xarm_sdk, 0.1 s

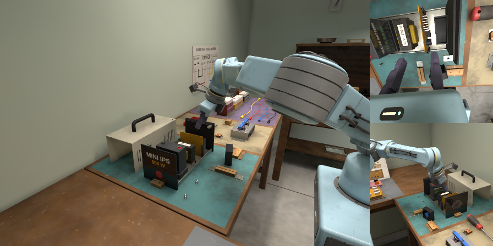R 573 63 948, 39 3 -92, 9 -100 1, 48. Camera 276 684 1209, 48 -79 -37, -86 -52 -1
arm.set_servo_cartesian([572.8, 62.7, 948.0, 179.5, -22.8, 5.4])
arm.set_gripper_position(566)

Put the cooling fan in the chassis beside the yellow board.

arm.set_servo_cartesian([524.6, 40.7, 947.4, 179.2, -16.0, 12.0])
arm.set_gripper_position(850)
